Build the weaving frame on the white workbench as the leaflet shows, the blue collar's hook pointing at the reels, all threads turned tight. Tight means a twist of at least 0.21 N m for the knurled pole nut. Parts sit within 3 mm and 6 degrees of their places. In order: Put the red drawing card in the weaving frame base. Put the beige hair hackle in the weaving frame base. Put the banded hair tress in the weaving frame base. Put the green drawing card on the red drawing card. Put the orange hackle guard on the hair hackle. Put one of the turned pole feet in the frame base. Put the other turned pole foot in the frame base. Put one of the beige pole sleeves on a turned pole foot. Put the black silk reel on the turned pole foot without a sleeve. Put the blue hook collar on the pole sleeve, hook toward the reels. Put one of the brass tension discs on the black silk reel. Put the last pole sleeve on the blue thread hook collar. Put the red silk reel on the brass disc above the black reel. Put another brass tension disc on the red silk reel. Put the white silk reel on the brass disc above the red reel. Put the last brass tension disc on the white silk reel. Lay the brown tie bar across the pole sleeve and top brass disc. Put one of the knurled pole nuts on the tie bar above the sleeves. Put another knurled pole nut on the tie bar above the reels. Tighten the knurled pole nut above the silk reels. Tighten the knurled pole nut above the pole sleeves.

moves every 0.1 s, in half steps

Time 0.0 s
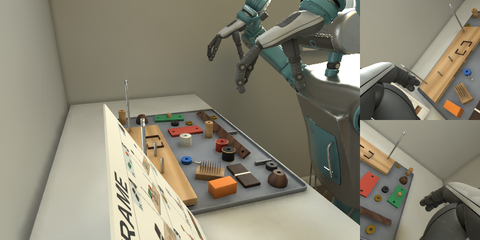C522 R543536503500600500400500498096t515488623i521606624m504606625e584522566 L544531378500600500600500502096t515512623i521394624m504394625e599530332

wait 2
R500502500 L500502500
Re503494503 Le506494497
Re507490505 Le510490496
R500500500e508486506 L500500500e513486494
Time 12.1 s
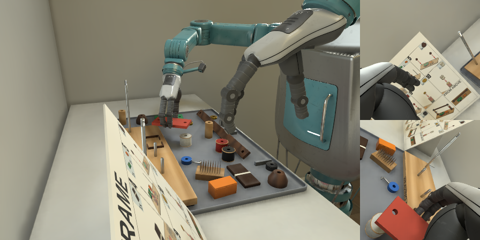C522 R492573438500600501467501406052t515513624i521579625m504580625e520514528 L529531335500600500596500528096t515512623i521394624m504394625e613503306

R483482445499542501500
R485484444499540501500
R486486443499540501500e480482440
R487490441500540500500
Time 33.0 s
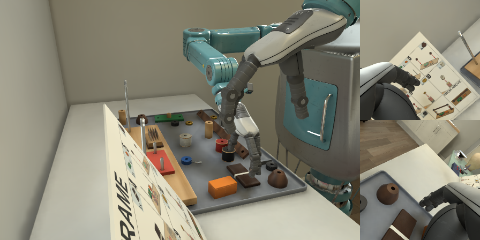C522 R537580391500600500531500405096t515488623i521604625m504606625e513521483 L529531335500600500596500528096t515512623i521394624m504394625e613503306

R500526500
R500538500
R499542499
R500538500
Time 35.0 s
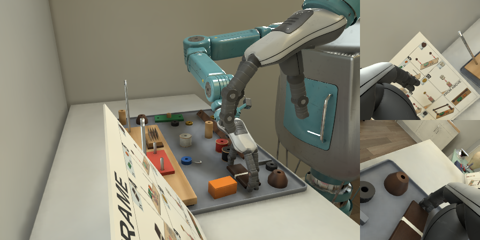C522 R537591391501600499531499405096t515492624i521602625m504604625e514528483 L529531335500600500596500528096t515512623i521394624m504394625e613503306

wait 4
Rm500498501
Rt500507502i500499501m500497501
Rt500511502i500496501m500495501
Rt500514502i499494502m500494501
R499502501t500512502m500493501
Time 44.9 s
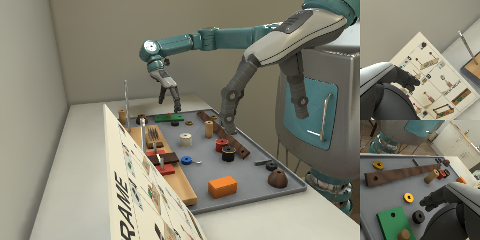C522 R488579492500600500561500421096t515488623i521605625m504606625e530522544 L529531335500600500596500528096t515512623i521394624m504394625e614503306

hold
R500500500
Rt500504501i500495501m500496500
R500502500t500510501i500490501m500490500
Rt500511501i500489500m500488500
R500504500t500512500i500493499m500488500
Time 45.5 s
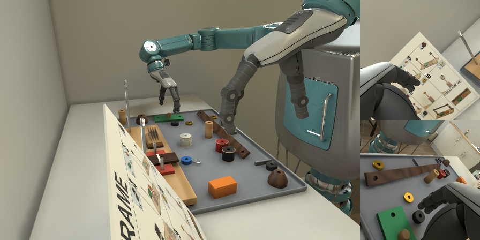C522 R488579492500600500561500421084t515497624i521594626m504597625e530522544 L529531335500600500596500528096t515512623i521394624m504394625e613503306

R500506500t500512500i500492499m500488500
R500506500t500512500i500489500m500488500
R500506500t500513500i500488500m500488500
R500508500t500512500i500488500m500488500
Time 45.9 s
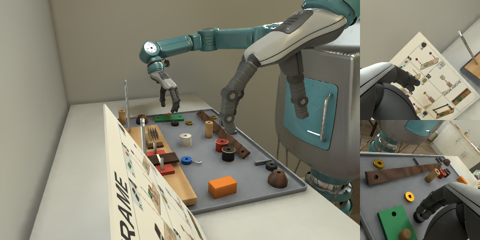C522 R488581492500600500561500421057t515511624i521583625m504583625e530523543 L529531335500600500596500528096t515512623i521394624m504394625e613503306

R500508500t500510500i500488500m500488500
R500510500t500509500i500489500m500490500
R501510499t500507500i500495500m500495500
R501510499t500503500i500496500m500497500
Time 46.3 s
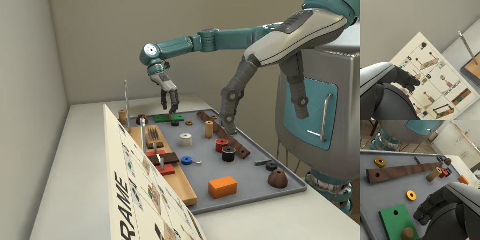C522 R488582492500600500561500421034t515522624i521570625m504570625e530523543 L529531335500600500596500528096t515512623i521394624m504394625e613503306

R499510499t501500500i500499500m500499500
R499510499t501503499i500496499m500498499
R500508500t500501500i500499500m500499500
R500508500t500502500i500498500
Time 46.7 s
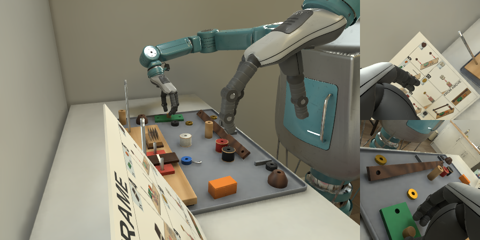C522 R488584492500600500561500421029t516524624i521568625m504569625e530524543 L529531335500600500596500528096t515512623i521394624m504394625e613503306

R500510500t500505499i500497500m500498500
R500510500t500501500i500501500m499500500
R500508500m500501500
R500506500m500501500
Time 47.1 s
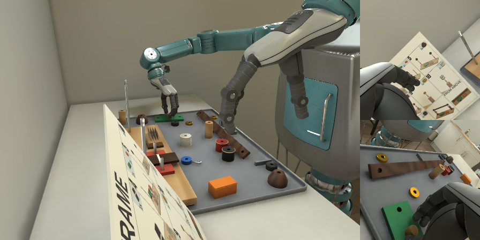C522 R488586492500600500561500421027t515526624i521568625m504568625e530525543 L529531335500600500596500528096t515512623i521394624m504394625e613503306

R500506500
R500506500t500499500e501494501
R500506500
hold
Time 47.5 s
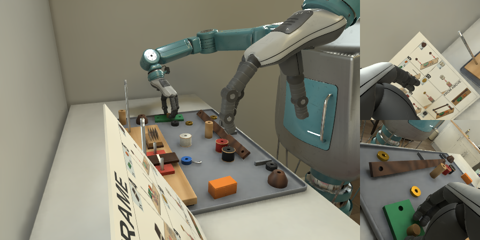C522 R488588492500600500561500421029t515525624i521569625m504569625e529524543 L529531335500600500596500528096t515512623i521394624m504394625e613503306

R500502500
R500502500
R500502500
hold
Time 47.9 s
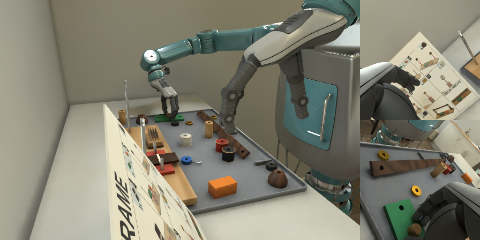C522 R488588492500600500561500421029t515525624i521569625m504569625e529525542 L529531335500600500596500528096t515512623i521394624m504394625e613503306

hold
Rt500504500i500496500m500496500
Ri500495500m500495500
Rt500504500
Rt500504500i500495500m500495500
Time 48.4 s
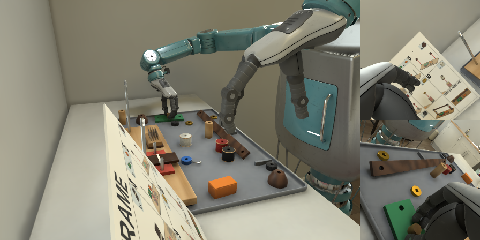C522 R488588492500600500561500421021t515528624i521564625m504565625e529525542 L529531335500600500596500528096t515512623i521394624m504394625e613503306

Ri500495500m500495500
Rt500503500i500495500m500495500
Rt500499500i500495500m500495500
Ri500495500m500495500
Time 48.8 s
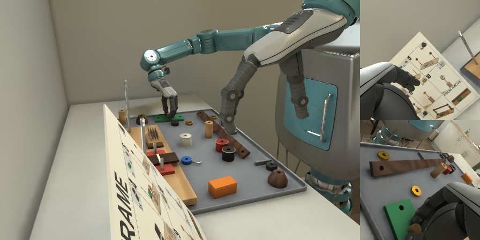C522 R488588492500600500561500421014t515530624i521559626m504558625e529525542 L529531335500600500596500528096t515512623i521394624m504394625e613503306

Ri500500499m500495500
Ri500501500m500495500
Rt500502500i500498500m500499500
Rt500507499i500494499m500499499
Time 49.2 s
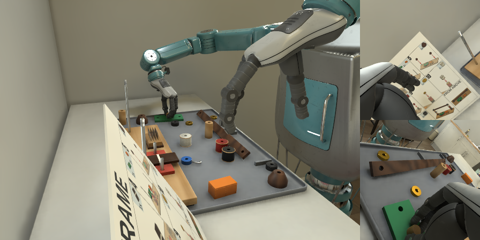C522 R488588492500600500561500421013t515528625i521558626m504555626e529525542 L529531335500600500596500528096t515512623i521394624m504394625e613503306

Rt501512497i500491497m500498498
hold
R499494499t501510497i499494498
R499476493500502500500t500509498
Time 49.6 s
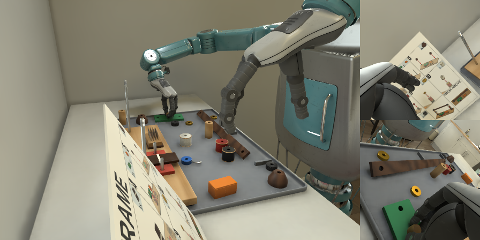C522 R488587492500600500561500421011t516531624i521557625m504556625e529525542 L529531335500600500596500528096t515512623i521394624m504394625e613503306

R500460479500508500500
R498458453500520500500
R498466429500532500500
R497470416500538500500
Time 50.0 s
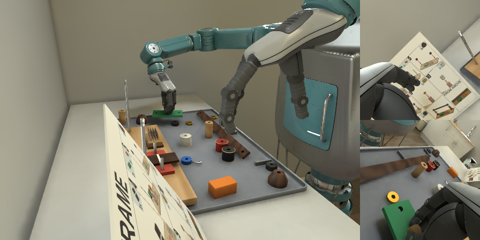C522 R488579481500600500547500412011t515530624i521557625m504556625e529522542 L529531335500600500596500528096t515512623i521394624m504394625e613503306

R498472411500540500500e488484487
R496472409500540500500t501511497i500493497m500496498e485482481
R498472408499538501500t501512496i500492497e483482478
R499472409497538500500i500491497e482484474
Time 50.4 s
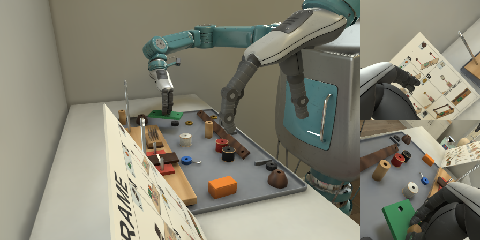C522 R487574464500600501524501403010t515531624i521556625m504556625e526519538 L529531335500600500596500528096t515512623i521394624m504394625e613503306

R498474411499540499500t501512496i499492497m501496498e479482468
R496472409500540500500e478476463
R498474408499540501500e477474459
R498474408499540501500e476466449
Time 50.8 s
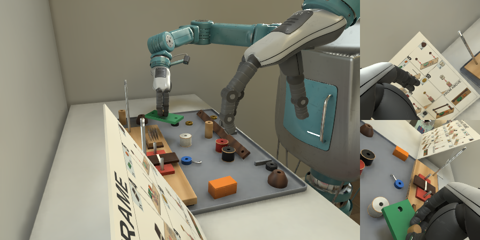C522 R487568443500600500493500400010t515531624i521556625m504556625e521514530 L529531335500600500596500528096t515512623i521394624m504394625e613503306

R496474409500540500500
R499476409500540500500
R498484408497540500500
R496488409497540500500
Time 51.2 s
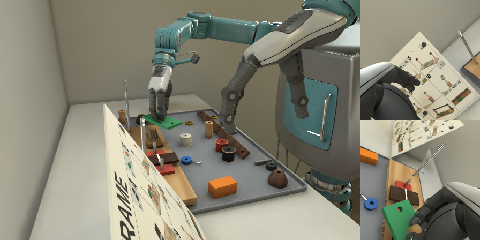C522 R486564424500600500466500406010t515531624i521556625m504556625e516507517 L529531335500600500596500528096t515512623i521394624m504394625e613503306

R496494409500540500500
R498498408500540500500e489470405
R498504408499540501500
R497508413499538501500
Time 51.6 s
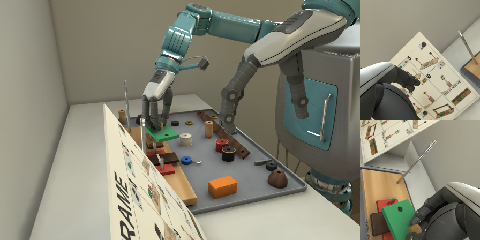C522 R486564405500600500441500419010t515531624i521556625m504556625e514502498 L529531335500600500596500528096t515512623i521394624m504394625e613503306

R498518429500532500500
R498530456500520500500
R500532482
R499518496499502501500t502509498i500494498m500497499
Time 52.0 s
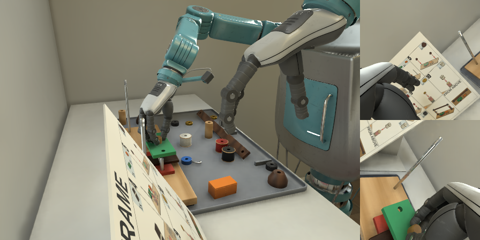C522 R485569397500600500432500427010t515531624i521556625m504556625e514504485 L529531335500600500596500528096t515512623i521394624m504394625e613503306

hold
hold
Rt501509498
R500500500
R500502500499504499500
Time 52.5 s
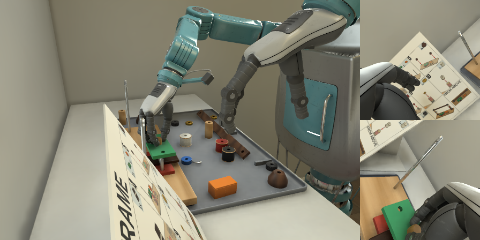C522 R485570397500600500432500427011t516530624i522556625m504556625e514505485 L529531335500600500596500528096t515512623i521394624m504394625e613503306

R499506501497508497500
R499510501497508497500
R499512501
R500512500
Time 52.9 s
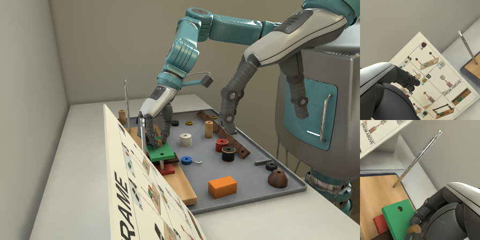C522 R485572397501600498428500430011t516530624i522556625m504556625e514506485 L529531335500600500596500528096t515512623i521394624m504394625e613503306

R500512500
R500512500
R500512500
R500512500
